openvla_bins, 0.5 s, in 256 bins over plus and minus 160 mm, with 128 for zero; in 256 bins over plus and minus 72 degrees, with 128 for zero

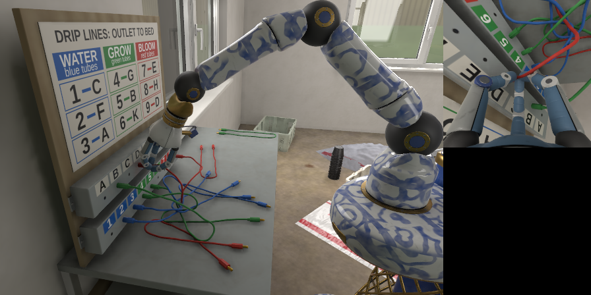R -195 47 782, -48 76 45, 15 57 -81, 4, tips 0 -10 145, 9 8 146, -4 7 144. Base. Camera 529, 0 -92 -40

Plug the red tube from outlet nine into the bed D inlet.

135 129 127 128 128 128 27 128 115 132 142 136 134 114 136 134 129 128 128
